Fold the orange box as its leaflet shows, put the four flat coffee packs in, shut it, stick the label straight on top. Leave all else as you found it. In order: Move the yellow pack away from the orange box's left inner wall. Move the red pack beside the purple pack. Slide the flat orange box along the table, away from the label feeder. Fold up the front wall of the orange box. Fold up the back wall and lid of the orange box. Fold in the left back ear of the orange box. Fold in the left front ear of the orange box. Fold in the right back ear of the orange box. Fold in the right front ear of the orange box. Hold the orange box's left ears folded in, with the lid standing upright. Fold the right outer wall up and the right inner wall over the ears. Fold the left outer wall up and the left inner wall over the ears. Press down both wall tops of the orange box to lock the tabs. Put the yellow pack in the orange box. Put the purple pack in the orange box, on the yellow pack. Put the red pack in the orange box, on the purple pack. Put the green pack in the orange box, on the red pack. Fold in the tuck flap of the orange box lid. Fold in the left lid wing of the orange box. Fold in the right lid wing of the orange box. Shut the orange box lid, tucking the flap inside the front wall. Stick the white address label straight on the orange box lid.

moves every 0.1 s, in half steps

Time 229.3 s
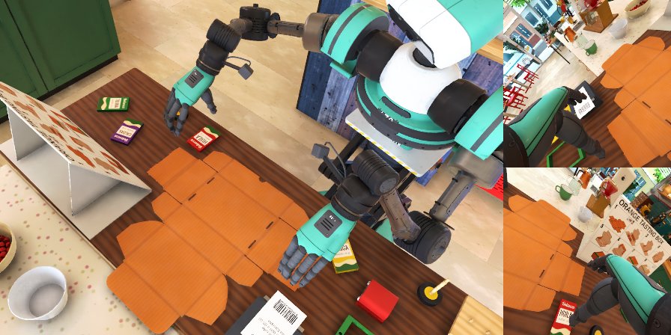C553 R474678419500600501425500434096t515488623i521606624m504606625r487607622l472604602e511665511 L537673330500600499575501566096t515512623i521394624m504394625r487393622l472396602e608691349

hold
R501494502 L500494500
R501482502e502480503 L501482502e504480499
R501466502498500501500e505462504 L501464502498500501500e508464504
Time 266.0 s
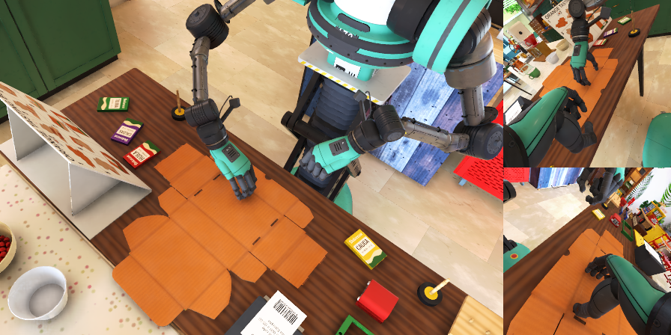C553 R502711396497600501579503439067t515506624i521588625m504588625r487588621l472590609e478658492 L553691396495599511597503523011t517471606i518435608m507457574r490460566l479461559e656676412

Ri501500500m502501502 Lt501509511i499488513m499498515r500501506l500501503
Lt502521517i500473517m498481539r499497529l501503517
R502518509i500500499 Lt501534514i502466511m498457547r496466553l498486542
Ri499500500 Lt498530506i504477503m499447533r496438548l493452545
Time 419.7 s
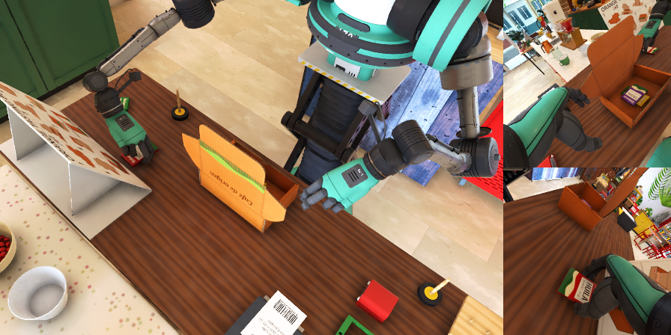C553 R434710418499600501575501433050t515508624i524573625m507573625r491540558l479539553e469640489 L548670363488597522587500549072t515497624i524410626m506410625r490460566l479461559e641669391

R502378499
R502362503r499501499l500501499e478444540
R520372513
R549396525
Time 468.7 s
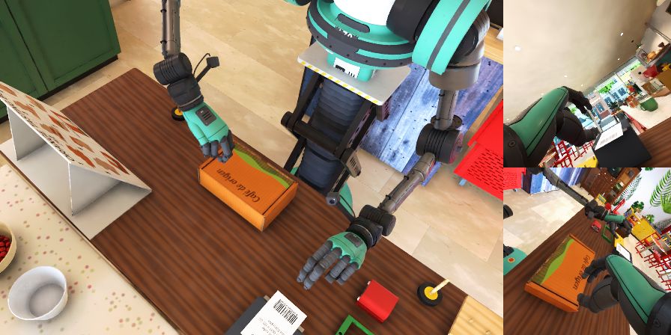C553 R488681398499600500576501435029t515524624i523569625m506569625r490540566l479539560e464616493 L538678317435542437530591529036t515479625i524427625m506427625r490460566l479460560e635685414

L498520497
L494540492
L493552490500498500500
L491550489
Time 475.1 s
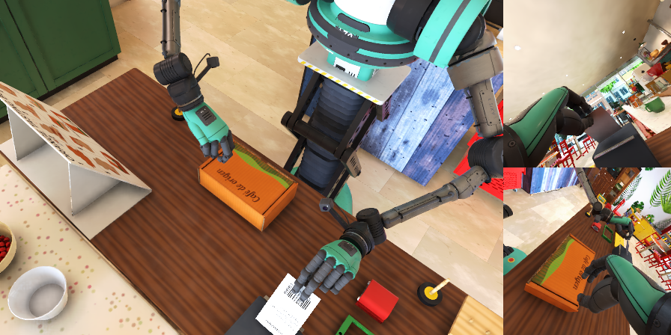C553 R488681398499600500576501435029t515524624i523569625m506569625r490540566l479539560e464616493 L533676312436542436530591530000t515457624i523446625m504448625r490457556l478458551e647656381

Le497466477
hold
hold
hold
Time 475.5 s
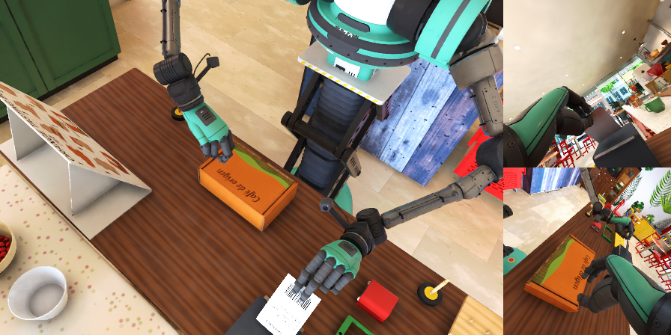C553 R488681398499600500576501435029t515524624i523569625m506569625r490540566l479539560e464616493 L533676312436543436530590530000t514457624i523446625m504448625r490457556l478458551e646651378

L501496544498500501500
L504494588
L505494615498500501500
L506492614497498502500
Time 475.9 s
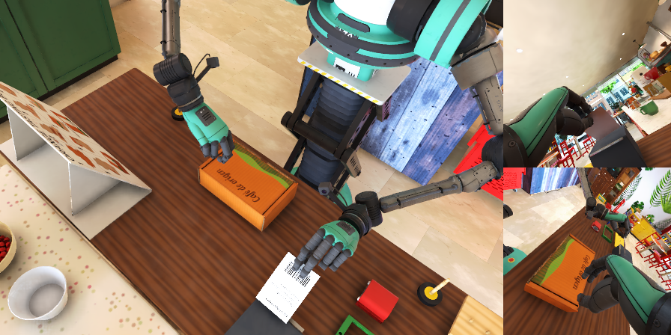C553 R488681398499600500576501435029t515524624i523569625m506569625r490540566l479539560e464616493 L534675325436542436529591530000t514457624i523446625m504448625r490457556l478458551e651652380

L505494615
L503494613e514508512
L502494612500500503500e509512511
L503494613498500504500e504518515
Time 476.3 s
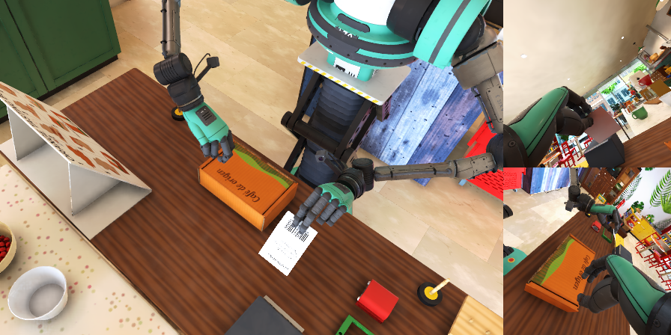C553 R488681398500600500576501435029t515524624i523569625m506569625r490540566l479539560e464616493 L535674348436540435528592529000t514457624i523446625m504448625r490457556l478458551e654653383

L503494616t499482493m501512493
L503494616497498502500
L499496614
L492496612
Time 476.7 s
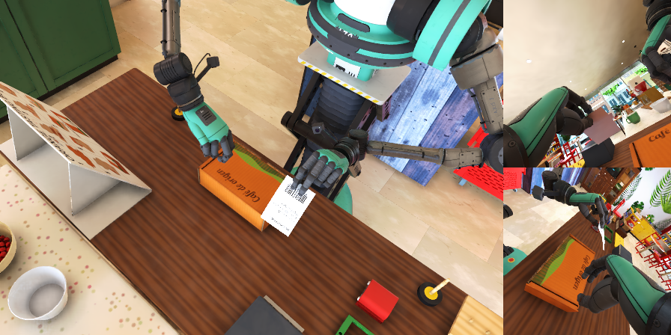C553 R488681398499600500576501435029t515524624i523569625m506569625r490540566l479539560e464616493 L536673371436538433526592528000t513457624i523446625m502448625r490457556l478458551e654660388

L474500608500500503500
L455508600
L433514587t501482492m503512492e421566538
L419518575e408560538
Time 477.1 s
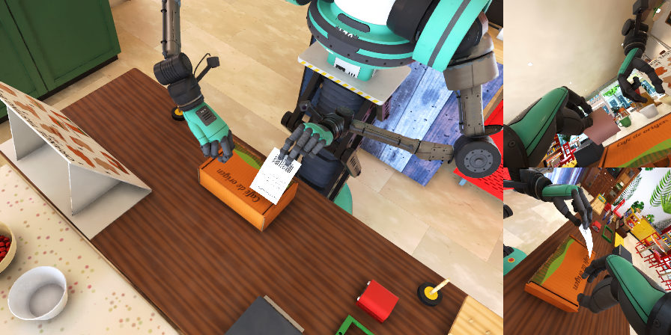C553 R488681398499600500576501435029t515524624i523569625m506569625r490540566l479539560e464616493 L528674391436538433525593528000t513457624i523446625m502448625r490457556l478458551e643673396

L410518566e403552541
L415520560e411542545
L446524541498502501500
L482532519
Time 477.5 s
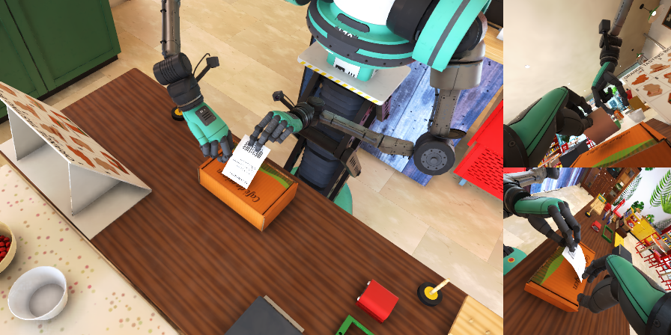C553 R487681398499600500576501435029t515524624i523569625m506569625r490540566l479539560e464616493 L513678402436537433524593528000t513458624i523446625m502449624r490457556l478458551e626681404

L504536505498502501500
L506534501498500501500
L503534500497500502500
L501532502
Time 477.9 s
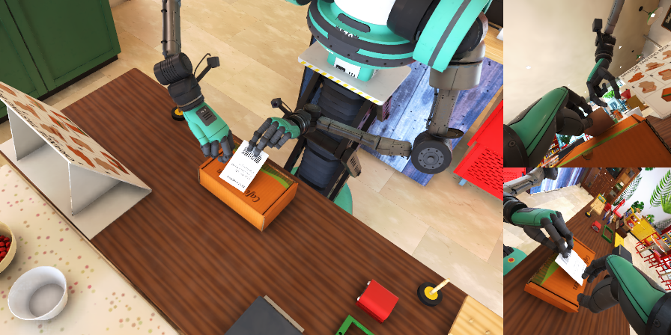C553 R488681398499600500576501435029t515524624i523569625m506569625r490540566l479539560e464616493 L512685403435535432523594526000t513458624i523446625m502449624r490457556l478458551e626682405

L501522502
hold
hold
Lt500482492i498509496m503513492
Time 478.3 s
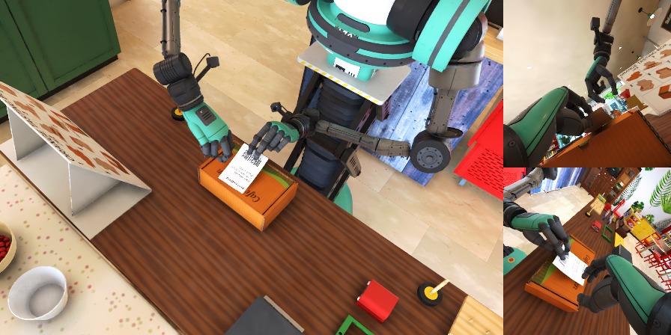C553 R488681398499600500576501435029t515524624i523569625m506569625r490540566l479539560e464616493 L512688403435534432523594526000t513458624i523446625m502449624r490457556l478458551e626682406

hold
L500500497500502500500m502512493
L502500496500508500500m500510494
L504500492500510500500m499509495
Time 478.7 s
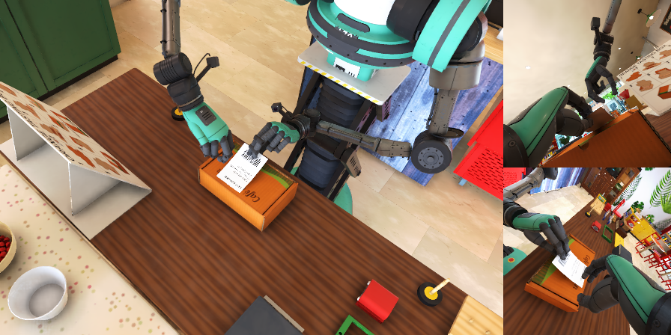C553 R487681398499600500576501435029t515524624i523569625m506569625r490540566l479539560e464616493 L512688403434534433523594525000t514458624i523447624m508449624r490457556l478458551e627682405

L506500491500512500500
L502498493498510501500
hold
L500500500
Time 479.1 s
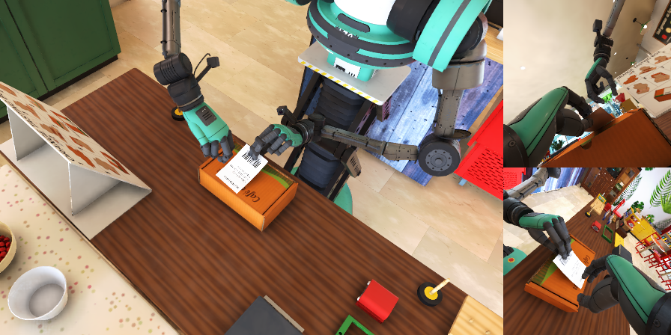C553 R488681398499600500576501435029t515524624i523569625m506569625r490540566l479539560e464616493 L513688402429534438525594523000t514458624i523447624m508448624r490457556l478458551e629680402

hold
hold
L498500501500496500500
L495500504500492500500
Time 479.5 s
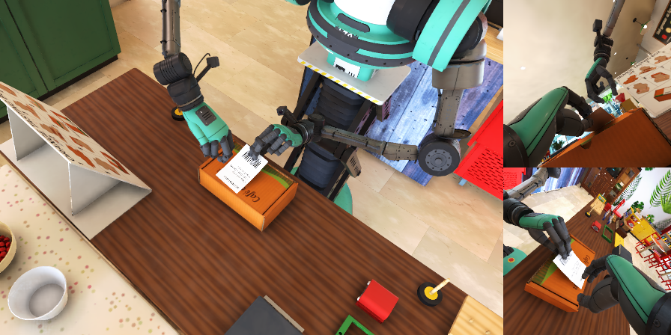C553 R488681398499600500576501435029t515524624i523569625m506569625r490540566l479539560e464616493 L513688402429534438525594523000t514458624i523447624m508448624r490457556l478458551e629680402

L495498506500492500500
L495498506500492500500
Le488502504
L498500501t500481492i499508497
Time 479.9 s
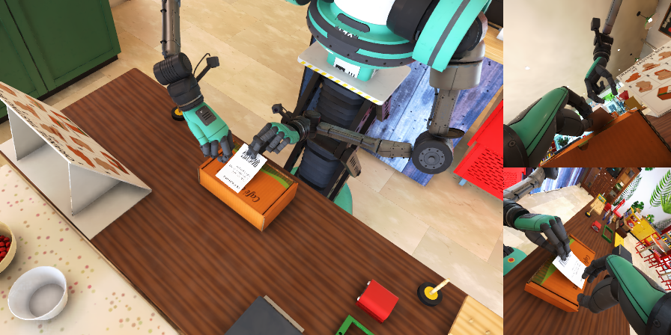C553 R487681398499600500576501435029t515524624i523569625m506569625r490540566l479539560e464616493 L512688403433534434523594524000t514458624i523447624m508448624r490457556l478458551e626682405

hold
hold
hold
Lt501481492i498507497m497511494
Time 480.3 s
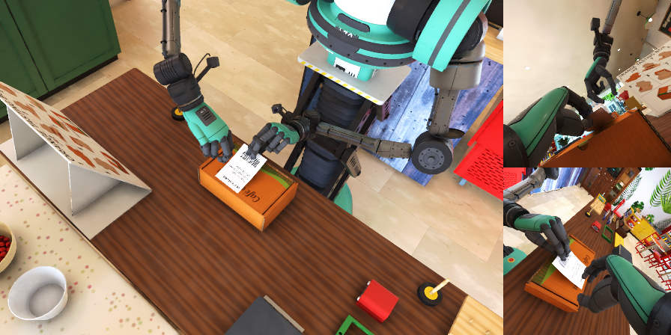C553 R488681398499600500576501435029t515524624i523569625m506569625r490540566l479539560e464616493 L512688402433534434523594524000t514458624i524447625m508448624r490457556l478458551e626681404

R502502499
R513510487
R527522477
R537528469
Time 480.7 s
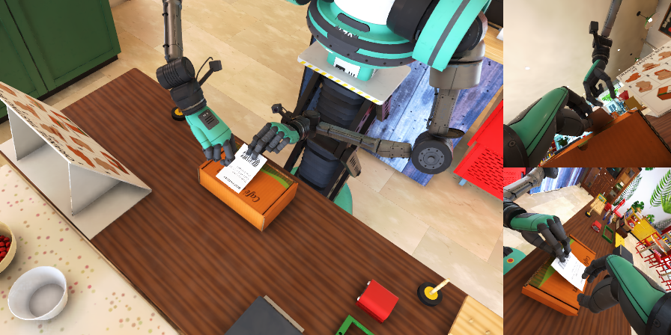C553 R489683396500600500576501435029t515524624i523569625m506569625r490540566l479539560e464617490 L512688403433534434523594524000t513458624i523447625m504448624r490457556l478458551e626681404

R537530469
R537528469
R534528472e512508466
R524528482e509506476
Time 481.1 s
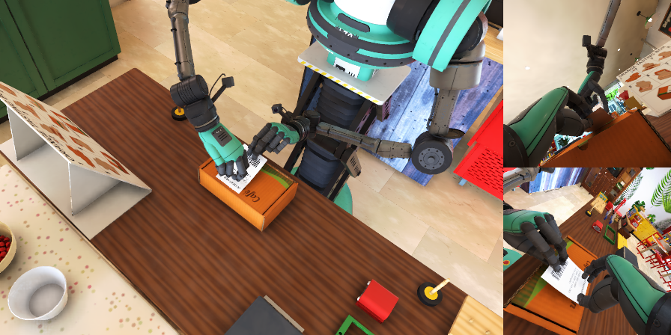C553 R497689389499600500576501435029t515524624i523569625m506569625r490540566l479539560e467619483 L512688402433534434523594524000t513458624i523447625m504448624r490457556l478458551e626681404

R510528493
R500528500
R498526501 Lt502486495i499506498m501509495
R500516500 Lt501495498i500502499m501503498
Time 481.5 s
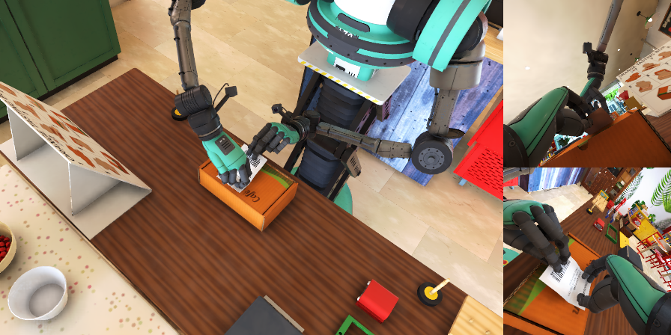C553 R498694388499600500576501435029t515524624i523569625m506569625r490540566l479539560e467621481 L512688402433534434523594524000t513458624i523447625m505448624r490457556l478458551e626681404

Lt500501500i500499500m499500500
Rt500501500 Li500498500m499499500
Rt500501500 Lt500501500i500497500m499498500
Lt500502500i500497500m500497500
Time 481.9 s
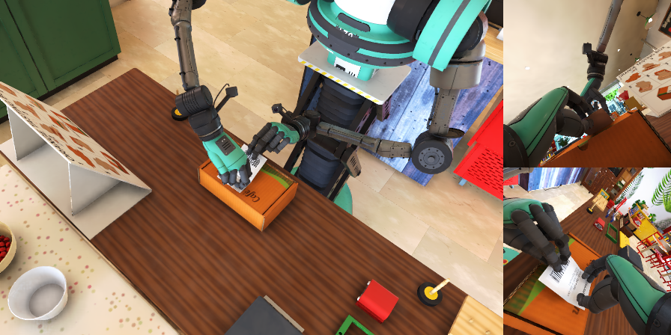C553 R498694388499600500576501435029t515524624i523569625m506569625r490540566l479539560e467621480 L512688403433534434523594524000t513460624i523446625m504447625r490457556l478458551e626681404

Rt499501500 Lt500507500i500494500m500494500r500501501l500501501
Lt501509500m501493501r500501502l501502505
Lt502509500i500496501r500501505l500502503
L499500498t502507500r500501504l501502505
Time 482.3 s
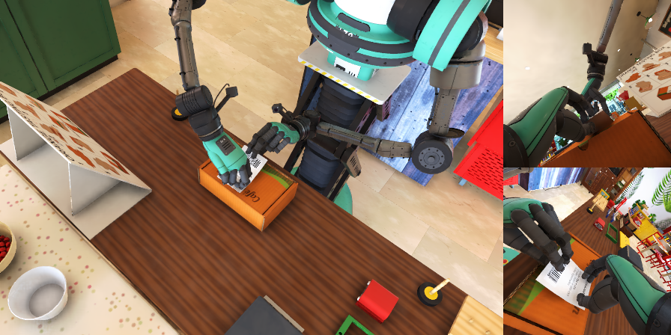C553 R498694388498600500576501435029t515524624i523569625m506569625r490540566l479539560e468621480 L512688403433534434523594524014t514468624i523439625m505440625r490458558l478460554e626681404

Rt499502500 L500500500t502506500i500498501m501498500r500501507l500500503
L508498507m501498500r500501505
Rt500506499i500498499m500498499r500500499l500500499 L518496514i500498500m501498500r500501504l500500502
Rt500510498i500495499m500495499r500500497l501500497 L525494519r500500502
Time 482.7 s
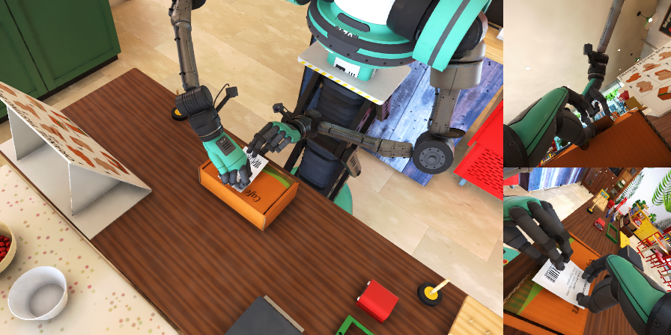C553 R498694388499600500576501435029t517525624i523569625m506568625r490540566l479539560e467621480 L513688403433534433523594524022t515475625i523438626m506438625r490460564l478460557e627681404

Rt498511498m500495499 L528494524i500498500m500498500
Ri500496500r500500497l501501497 L528494524t500498499l501500501
R497510502t498501500i500499500m500500501r500500497l501500497 L528494524t500497499i500498500m500498500
Rt498496501i500502501m500502501 L525492516t500496499
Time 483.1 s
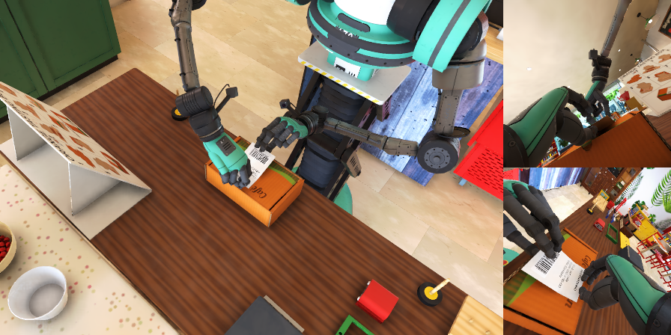C553 R499695388499600500576500435011t518537622i524562624m506564624r491540562l479539556e467622481 L518687407433533433523594524025t516476624i523435626m506435625r490460566l479460559e631681405

Rt498493502i500504501m500503501r500500497l500500498 L522492509m500499500l500501501
Rt498490502i500506501m500505501r499501498 L520492503
R497506502i500505501r499501500l499501501 L522492496t500501500i500497500m500497500
R504494509r500500503l500500503 L534484479t499502500e532482476
